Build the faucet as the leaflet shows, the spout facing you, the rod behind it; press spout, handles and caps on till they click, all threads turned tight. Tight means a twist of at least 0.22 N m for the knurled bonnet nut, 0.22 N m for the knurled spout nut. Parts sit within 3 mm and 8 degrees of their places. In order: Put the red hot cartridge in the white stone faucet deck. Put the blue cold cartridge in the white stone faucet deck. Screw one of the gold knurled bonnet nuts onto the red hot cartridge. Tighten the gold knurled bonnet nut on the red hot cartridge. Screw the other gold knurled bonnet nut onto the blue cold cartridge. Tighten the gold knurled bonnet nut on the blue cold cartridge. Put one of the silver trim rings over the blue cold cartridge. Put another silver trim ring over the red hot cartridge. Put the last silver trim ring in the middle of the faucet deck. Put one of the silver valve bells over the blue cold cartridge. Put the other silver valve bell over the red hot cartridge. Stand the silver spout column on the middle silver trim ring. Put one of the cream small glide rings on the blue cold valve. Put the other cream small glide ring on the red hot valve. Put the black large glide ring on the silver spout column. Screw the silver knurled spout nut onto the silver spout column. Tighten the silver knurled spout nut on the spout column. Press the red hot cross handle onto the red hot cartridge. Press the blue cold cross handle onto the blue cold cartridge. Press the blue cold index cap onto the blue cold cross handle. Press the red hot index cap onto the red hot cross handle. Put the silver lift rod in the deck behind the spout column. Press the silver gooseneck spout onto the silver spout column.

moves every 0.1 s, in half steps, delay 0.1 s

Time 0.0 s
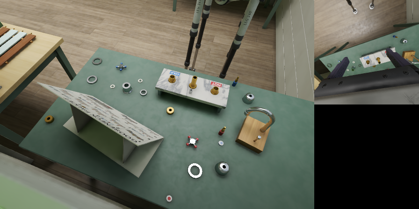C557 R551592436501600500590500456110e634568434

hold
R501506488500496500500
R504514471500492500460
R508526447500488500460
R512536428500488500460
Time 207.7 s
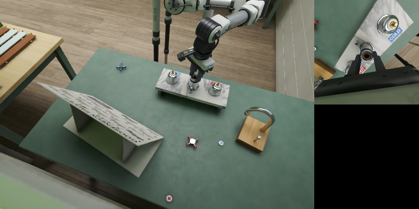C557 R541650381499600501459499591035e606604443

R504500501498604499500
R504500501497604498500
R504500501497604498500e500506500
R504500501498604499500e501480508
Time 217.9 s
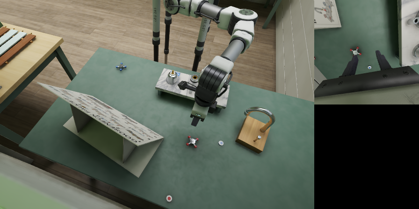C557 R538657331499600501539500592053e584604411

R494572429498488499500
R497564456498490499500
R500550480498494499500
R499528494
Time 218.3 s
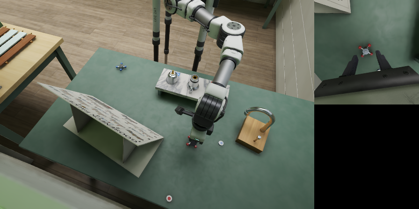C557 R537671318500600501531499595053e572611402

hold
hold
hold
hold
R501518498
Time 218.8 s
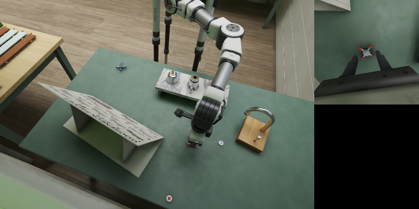C557 R537673318500600500531500595053e572613401

R501536498
R498542499499498502500
R498534499499498502460
R500520500500500500460
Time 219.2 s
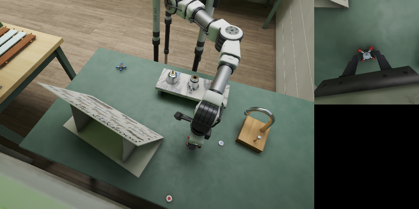C557 R537679318500600500530500595053e572616401

R500506500500502500460
hold
R500500500500502500460
R500500500500500500465
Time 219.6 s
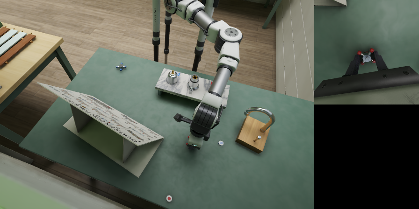C557 R537681318500600500531500595035e572617401

hold
hold
hold
R502482504500498500500
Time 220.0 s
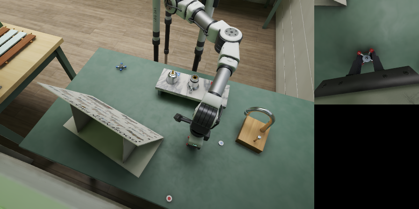C557 R537681318500600500531501595030e572617401

R506462509500492500500
R514444525500484500500
R523434543502478501500
R534432559502476501500
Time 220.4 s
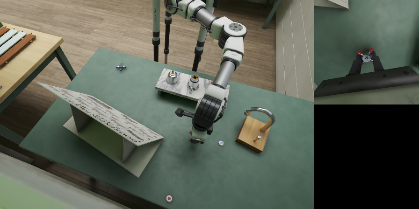C557 R539673322500600499523501597030e575614404

R537434568502474501500
R539438572501474498500e560474557
R541440573501476498500
R541442573502476501500
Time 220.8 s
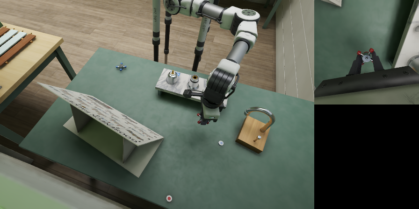C557 R547659336500600499504501600030e588606415

R542444576502476501500
R542448579502476501500
R544450580502474501500
R545452579503472500500
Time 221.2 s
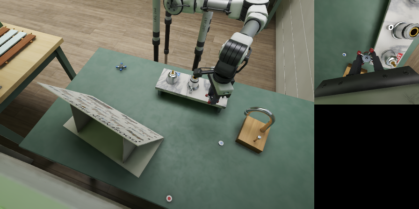C557 R556647353500600499486501599030e599601430

R545458579503472500500
R538472571500472500500
R531488556500474500500
R518508533502482501500
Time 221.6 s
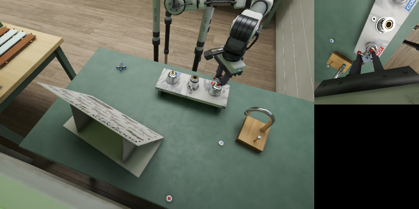C557 R564640369500600499465501594030e606596446

R508522513502490501500
R502518504
R502506501500498500500
hold
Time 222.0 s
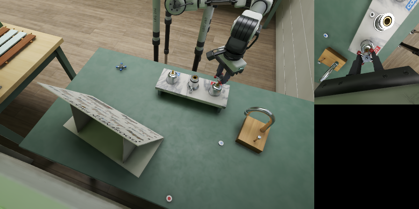C557 R566643372499600500459500591030e608597451

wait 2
R498502499
R497506500
R497510500
R499510502
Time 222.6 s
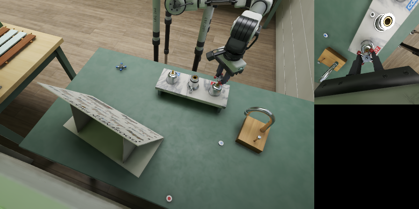C557 R566644372499600500459500591030e608597451

R499510502
R500510500
R500512500
R500512500
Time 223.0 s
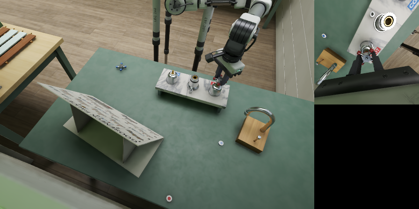C557 R566646372499600500459500591030e609598451

R500512500
R500512500
R500510500
R500510500
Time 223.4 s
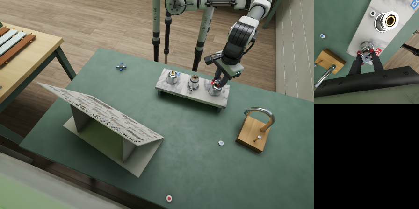C557 R566649372499600500459500591030e609600451

R500510500
R500510500
R500516500
R500520500
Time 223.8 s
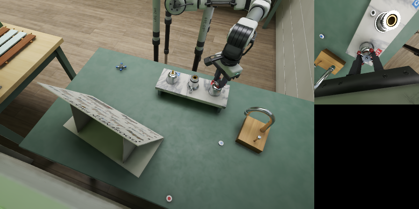C557 R566650372499600499459500591030e609600452

R500524500
hold
R501502498
hold
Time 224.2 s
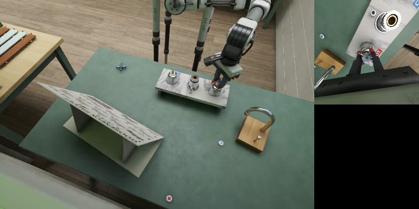C557 R565650372499600499459501591029e609601451

hold
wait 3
R500498500
R500496500
hold
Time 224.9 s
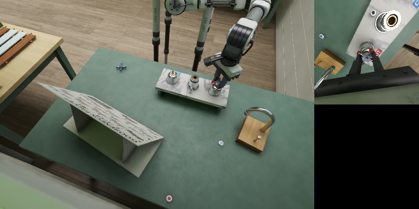C557 R565650372500600499459500591029e609600452

hold
R500500500500500500500
hold
hold
hold
R500500500500500500514
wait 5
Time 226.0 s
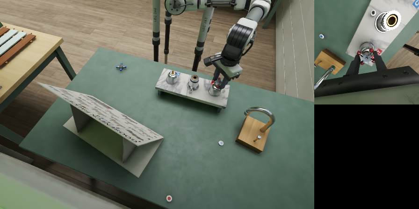C557 R565650372500600499459500591044e609600452

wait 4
R499500502
hold
hold
R500478500503500500500
R496456502503502500500
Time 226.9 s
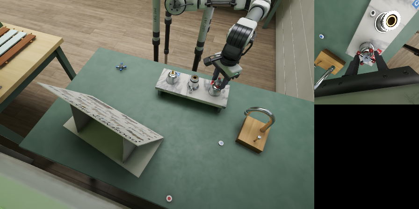C557 R565650373500600499459500591043e609600452

R477446511500514500500
R457452523500524500510
R431466535500528500500
R414480542500530500500
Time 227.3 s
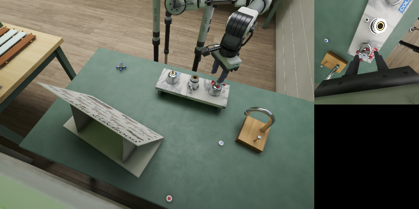C557 R561640375500600500467500595043e608595451

R406492546500528500500
R403500546500526500500
R403506546500526500500
R405510548502524501500
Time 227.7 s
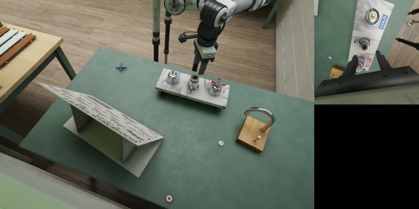C557 R541638384500600500488500599053e605593446

R405512548502524501500
R403514546500524500500
R403518546500522500500
R405520548502522501500
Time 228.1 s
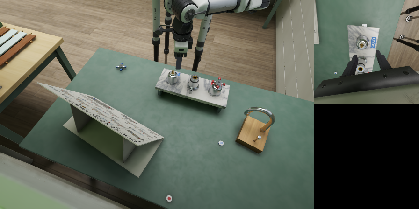C557 R520640394501600500507500600053e600591435

R406520546502522501500
R406522546502522501500
R406526546500524500500
R406526546499524502500
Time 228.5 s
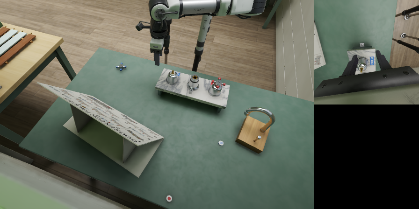C557 R499645404501600500523499597053e588588420

R406528546500522503500
R407530544502522501500
R407534544502524501500
R409538545499524502500
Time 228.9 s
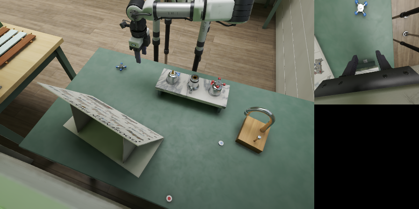C557 R479651414501600500540499592053e568586404

R411542545499524502500
R414546542502526501500
R423554536502526501500
R436560531499526502500
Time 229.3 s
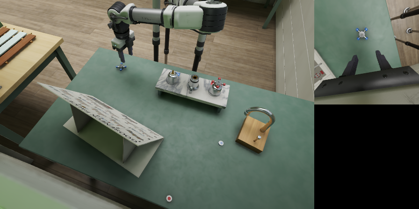C557 R460660423501600500556499583053e543588394

R461556521499520502500
R483544507500512500500
R497524500
R500508500
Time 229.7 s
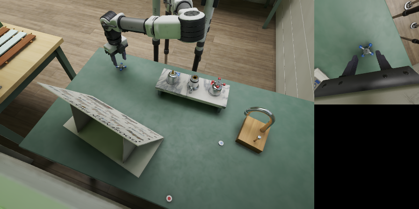C557 R450672428501600500568499574053e530594390

hold
hold
hold
R499518502500502503500
R499536502
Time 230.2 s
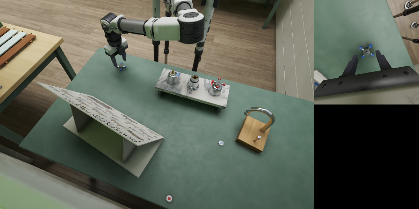C557 R450673428501600500568499573053e529595390

R499542502
R497536500499498502460
R500522500499500502460
R500508500500502500460
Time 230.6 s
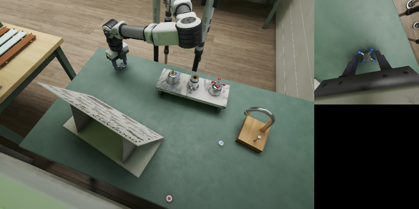C557 R450681428500600500568500573053e528599389

R500500500
R500498500500500500461
hold
hold
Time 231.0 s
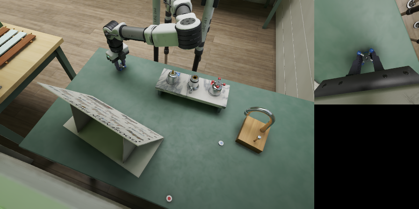C557 R450682428499600500569500572030e528599389

R500500500
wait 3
R504480498500502500500e509498501
R511458495500504500500
R530444482500508500500
R550436472500510500500
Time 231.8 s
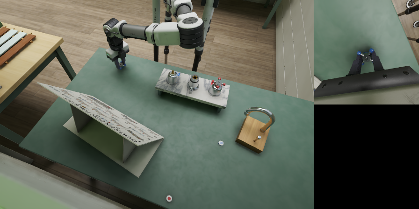C557 R451677427499600500570501571030e531598389

R566436463501510498500
R573438459501512498500
R577444454498512499500
R577446454498510499500
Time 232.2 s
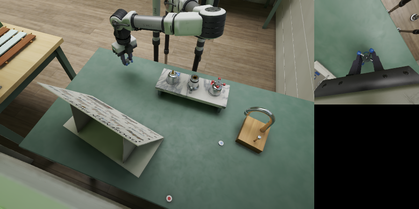C557 R464664420499600500576500566030e550592395

R580448454501510498500
R581452452501510498500
R581454452500510497500
R582456453498512499500
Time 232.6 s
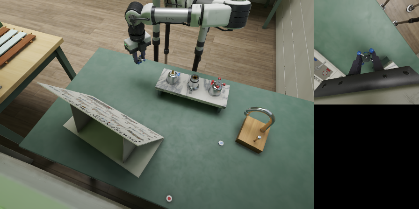C557 R481652410499600501581500559030e572590405

R584458451498512499500
R584462451501510498500
R585466450501510498500
R584472451500512497500
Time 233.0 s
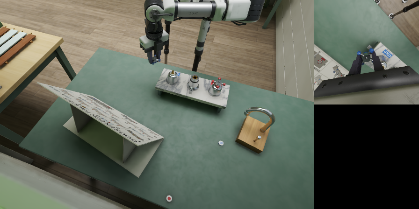C557 R499643400499600500585500552030e588592418

R576484456498512499500
R563498464498512499500e530500541
R539514476500510500500e518484533
R517524490e507488517
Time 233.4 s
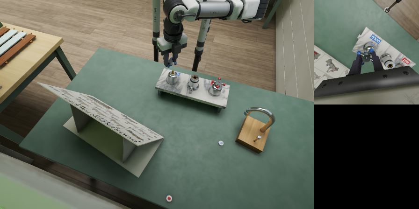C557 R515640391500600500590500544030e597595428

R502520497498502499500
hold
R500500500
hold
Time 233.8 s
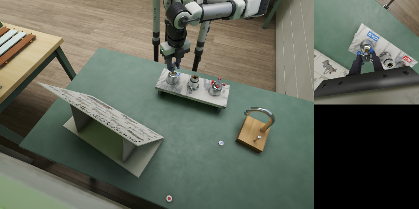C557 R517643390500600500591500542029e598594430

hold
hold
R500502500
R502506501
R502510501
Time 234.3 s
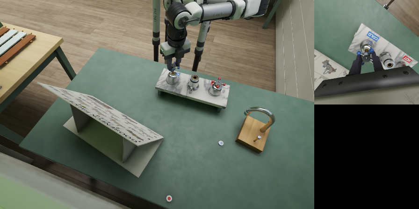C557 R518644390500600500591500542029e598594430

R502510501
R500510500
R500512500
R500512500
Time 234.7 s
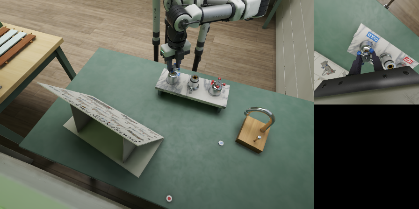C557 R518646390500600500591500542029e598595431

R500510500
R500510500
R500512500
R500512500
